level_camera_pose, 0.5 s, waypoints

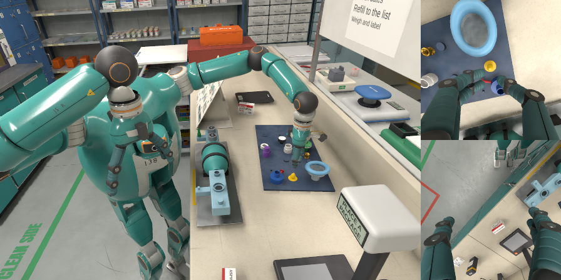R -170 369 455, 0 100 0, 66 0 75, 126, tips 0 -75 146, 12 74 147, -12 74 147. L 286 600 764, 0 100 1, -40 1 -92, 20, tips 0 19 145, 12 -18 146, -12 -18 146. Base. Camera 694, -2 54 84, 100 5 0
R458592364500600500566500575126t500500500i500500500m500500500 L571650441500600501460501408020t500500500i500500500m500500500 B500500500

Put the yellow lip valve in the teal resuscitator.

L571659441500600501460500408020
